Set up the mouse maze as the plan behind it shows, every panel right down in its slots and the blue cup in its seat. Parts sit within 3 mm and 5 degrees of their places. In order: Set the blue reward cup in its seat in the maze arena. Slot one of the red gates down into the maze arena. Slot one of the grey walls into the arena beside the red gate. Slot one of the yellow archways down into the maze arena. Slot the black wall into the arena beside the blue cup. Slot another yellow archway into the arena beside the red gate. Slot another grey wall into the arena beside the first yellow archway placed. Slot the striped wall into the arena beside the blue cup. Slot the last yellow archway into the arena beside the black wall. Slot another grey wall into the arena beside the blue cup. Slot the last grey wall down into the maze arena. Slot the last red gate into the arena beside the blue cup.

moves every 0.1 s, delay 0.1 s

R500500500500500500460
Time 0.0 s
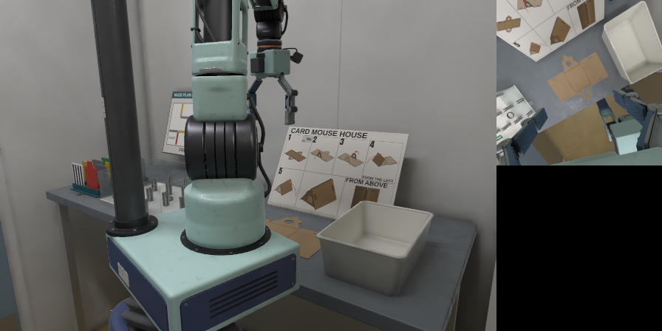C514 R517531485500600500560500420138e494441403

R506502501500500500460
R515505503500499500460
R528510506501495500460
R540514509502490500460
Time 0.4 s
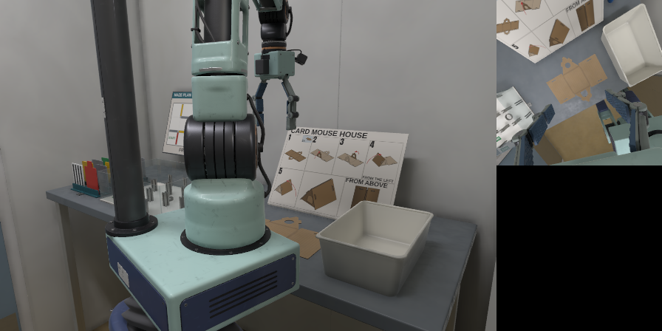C514 R524533485500600501563501422099e495441404

R546516510502486500460
R549517511502483499470
R548517511502483499500
R549518511503482499500
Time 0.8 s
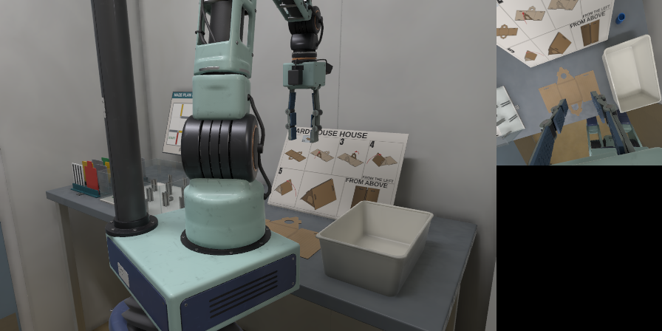C514 R545540485500600503579502439055e500443411

R549517511503482499500
R549517510503482499500
R548517510503482499500
R548517511503483499500
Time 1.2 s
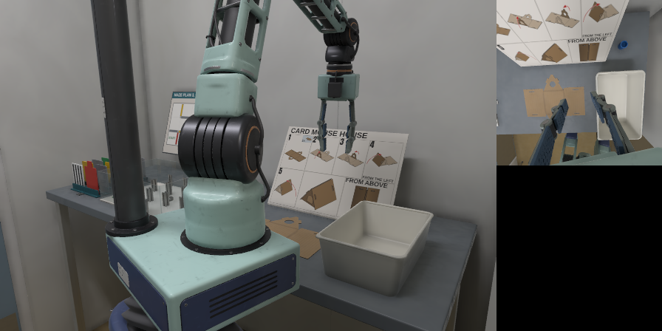C514 R569548484500600508594502465055e509447419

R548517511503483499500
R549518511503482499500
R548517510503482499500
R549517510503482499500
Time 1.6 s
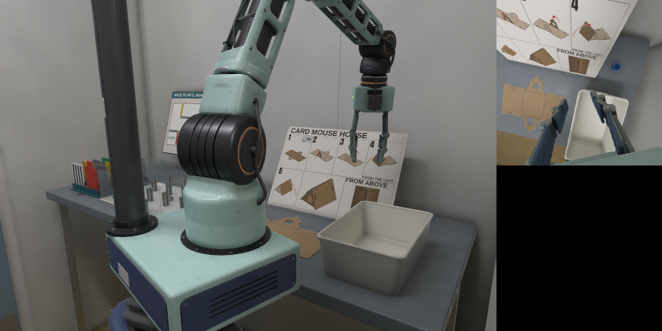C514 R588555483499599511599502488055e523455426

R550517511503483499500
R548517511503485499500
R547518511502489499500e532529517
R547521511502494499500e531533518
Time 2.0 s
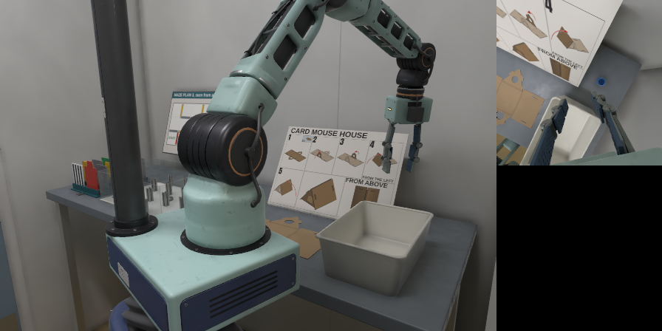C514 R610563482498599513599501510055e540467429

R542527512
R537535511501499499500
R525541510
R513545509
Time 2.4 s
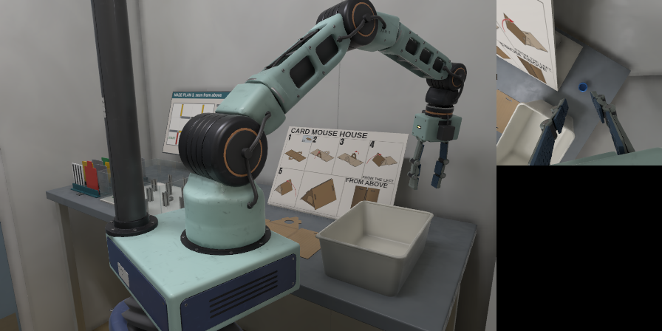C514 R627580483498599513599501513055e554483433

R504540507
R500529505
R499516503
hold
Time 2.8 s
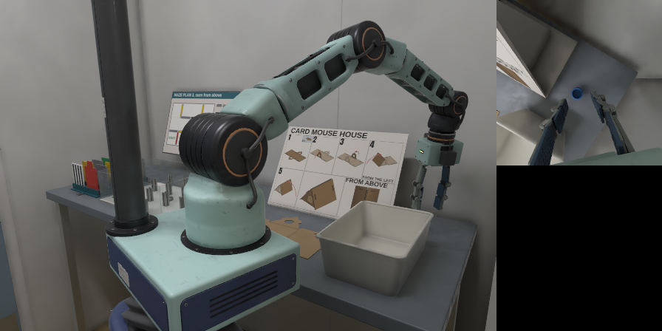C514 R628590485498599514599500513055e557490435

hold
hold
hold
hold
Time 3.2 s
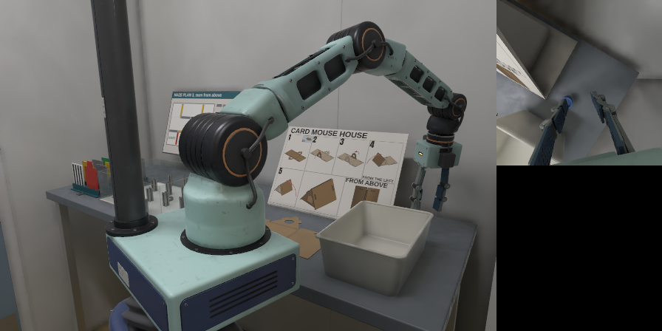C514 R628590485499599514599500512055e557490435

hold
hold
R493500495498502500500
R485499490496504499500
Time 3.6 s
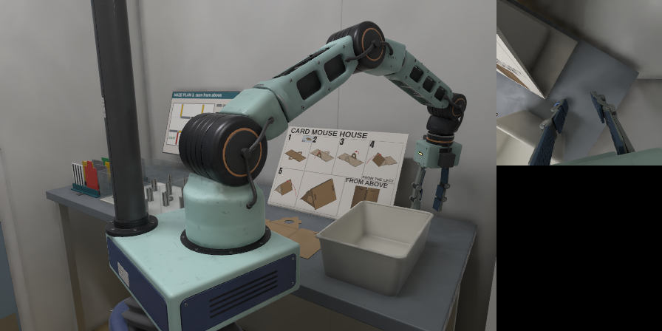C514 R627590484498599513599500511055e556489435

R477498485493507497500
R474498482491509497500
R477499485492507498500
R485499490495504499500
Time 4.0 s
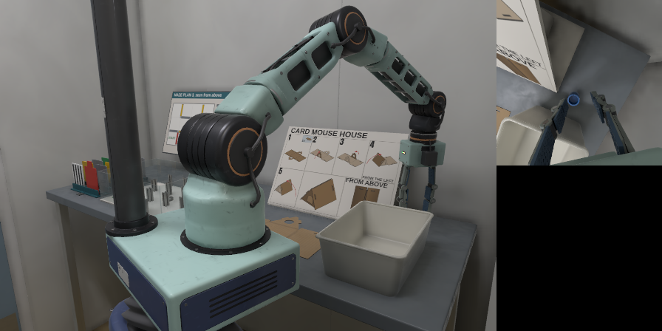C514 R614590480500600501600500500055e547481439

R493500494
hold
R500500500
hold
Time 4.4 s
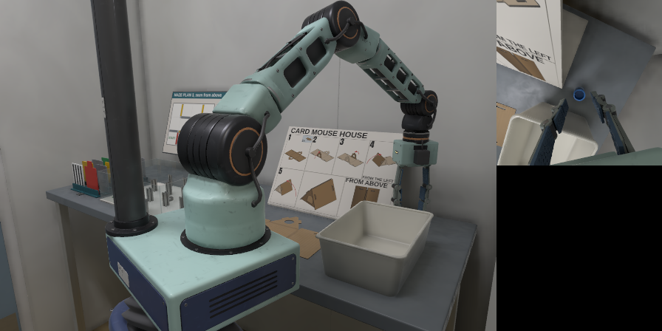C514 R613590480500600500600500499055e546480440

R500501500
R500508500
R500516501
R500522501
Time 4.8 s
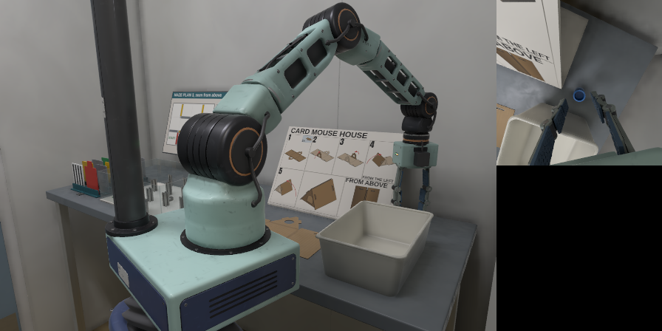C514 R613593480500600500600500499055e546482440

R501523501e501512507
R501518500
R500513500
R500506500
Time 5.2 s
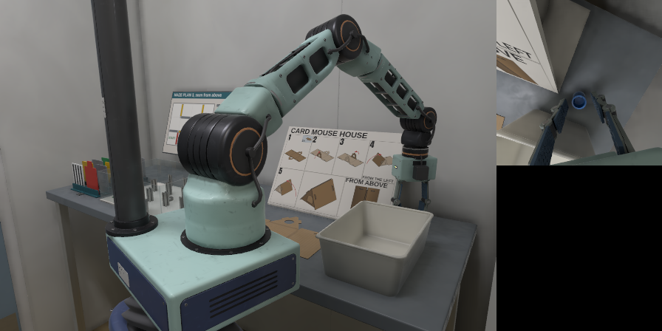C514 R613601480500600500600500500055e548486442

hold
hold
R499500500500500500462
hold
R500500500
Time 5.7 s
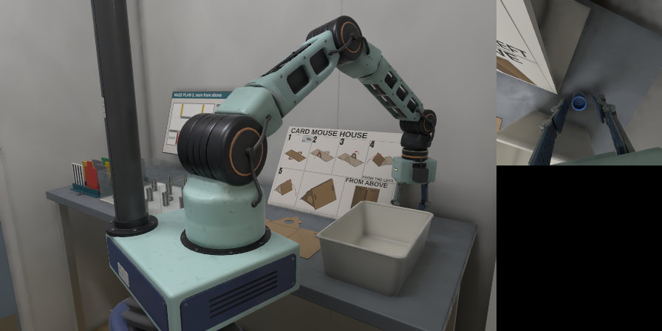C514 R613602480500600500600500499050e548486442

hold
hold
hold
hold
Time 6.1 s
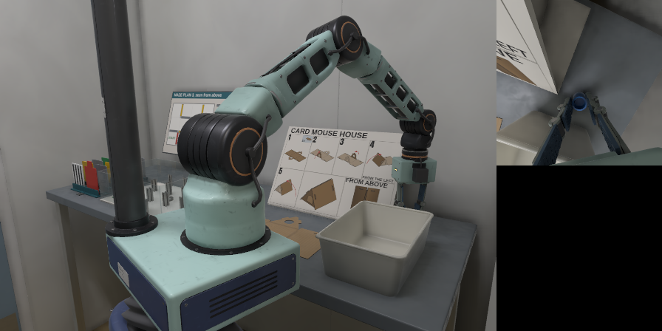C514 R613602480500600500600500500031e548487442

hold
R500489500
R500477500
R500462500
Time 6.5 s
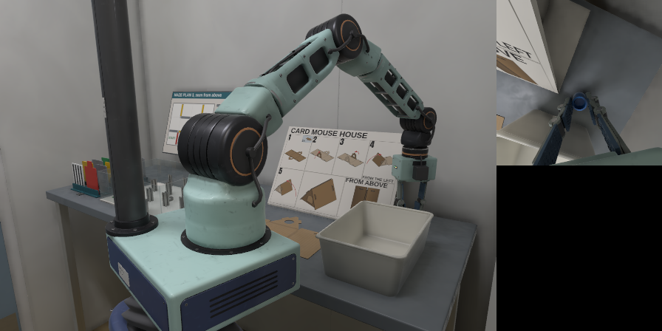C514 R613597480500600500600500499031e547484441

R500453500
R500447499
R498449495499501500500
R496452487499504500500
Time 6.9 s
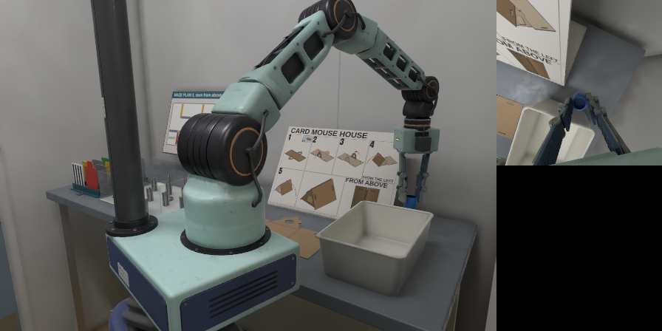C514 R613575479500600500600500499031e542474437

R493459478500507500500
R491472472500512501500
R490483471499516501500e483479485
R490491470499518500500
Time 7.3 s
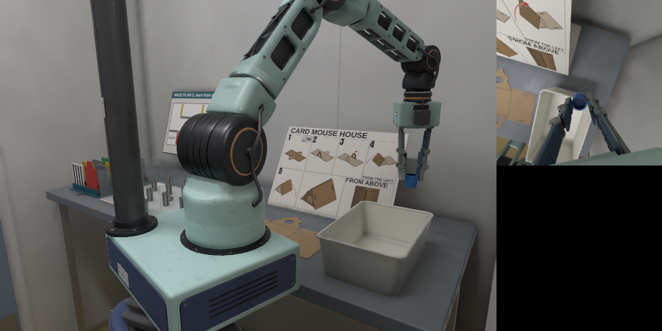C514 R606562468500600501598500479031e533463430

R489494468499519500500
R489496467499519500500
R490496468499518501500
R489496468499518501500
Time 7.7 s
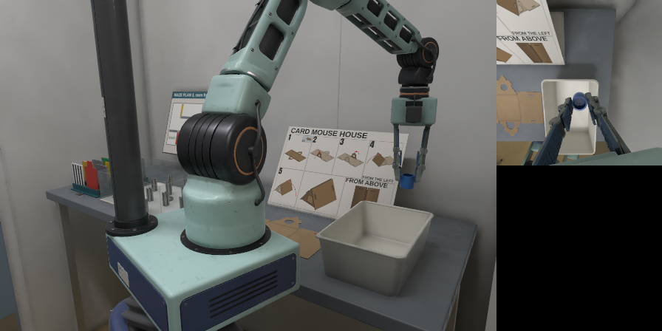C514 R599560457500600500590500456031e525455424

R489496467500519500500
R489497467500519500500
R489497467499519500500
R490496467499518500500
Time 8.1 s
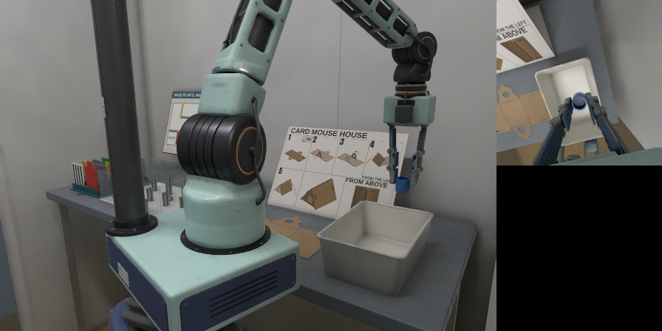C514 R591559445501600501574500432031e518448416

R489496467499517501500
R491497472499512501500
R493498480499506500500
R496499490
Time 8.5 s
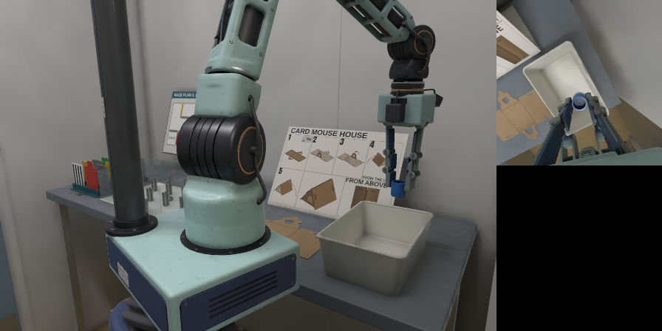C514 R584557434500600500560500420031e512444409

hold
hold
R500500500
hold
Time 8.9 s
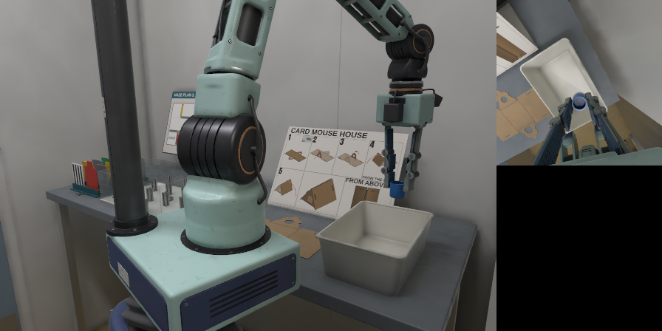C514 R583557433500600499560499420031e511444408

B500501500
B500503501
B499505501
B499507501
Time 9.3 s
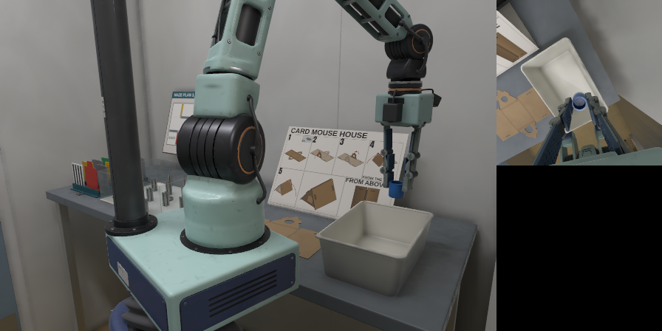C514 R582557435500600500560500420031e510444409

B499509502
B498511503
B498513503
B498515503
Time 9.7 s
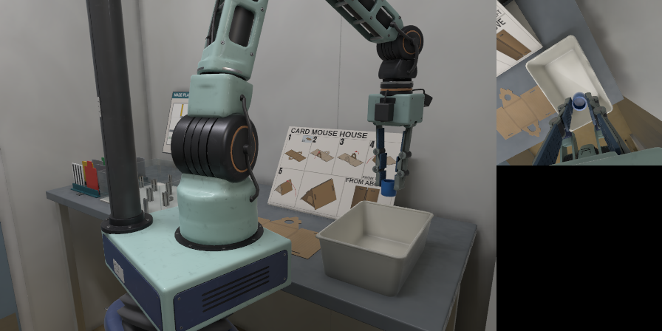C514 R579557438500600500561500420031e507444412

B497517503
B497519504
B497521505
B497522505
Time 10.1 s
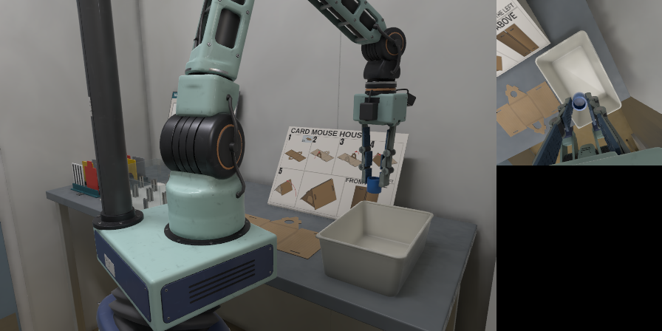C514 R572557445500600500561500421031e501444418

B496524505
B496526505
B496528506
B496529506
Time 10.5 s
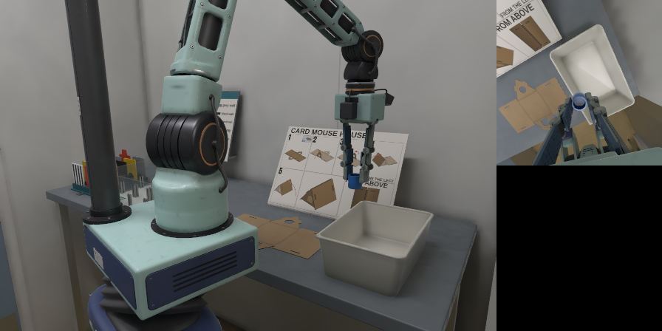C514 R562557456500600500563500422031e492444426

B495530507
B495532507
B495533507
B495534507
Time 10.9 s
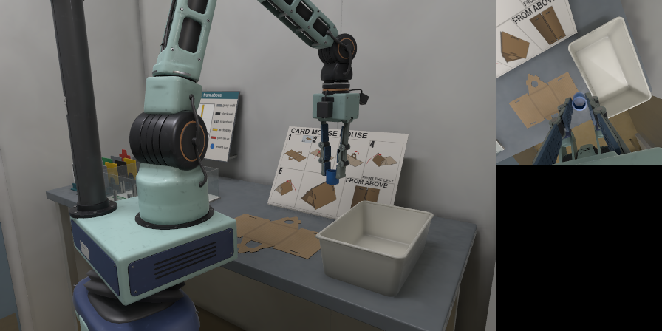C514 R552557465500600500564500423031e481444436

B495535508
B495536508
B494537508
B494538508
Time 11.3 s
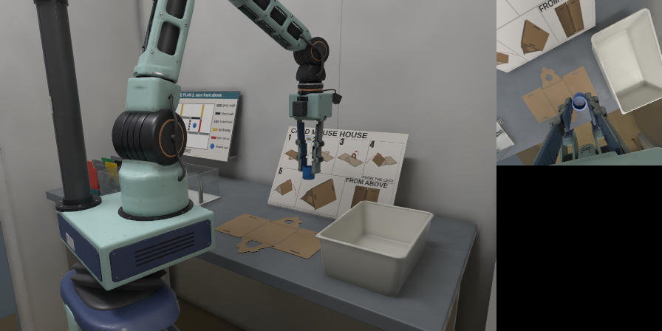C514 R539557478500600500566500425031e469444447

B494539508
B494539508
B494540509
B494540509
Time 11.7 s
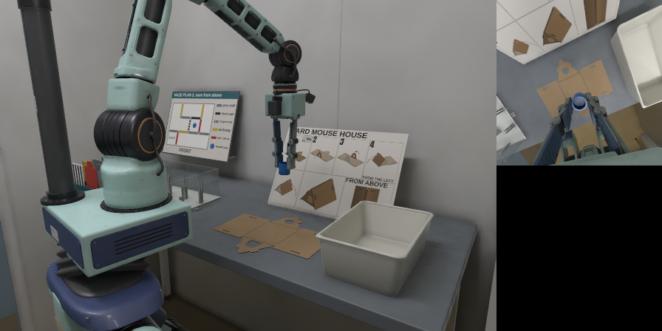C514 R522557493500600500568499427031e455444459

B494540508
B494541508
B493541509
B493542509
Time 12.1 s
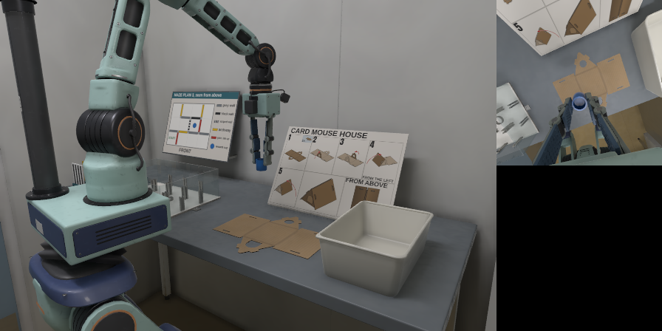C514 R506557506500600500570499429031e440444470

B494541509
R501500500 B494541509
B494540509
B494539508
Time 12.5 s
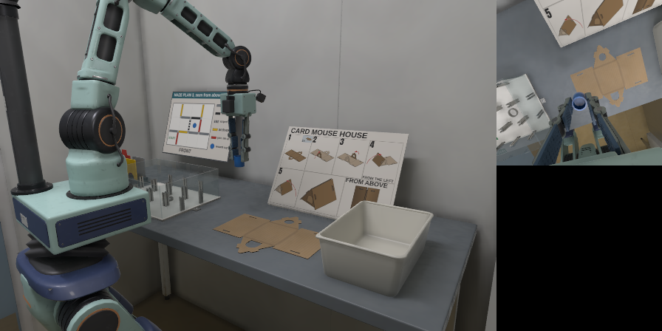C514 R492557518500600500572499430031e425444482

B494539508
B494538508
B494539509
B494538508
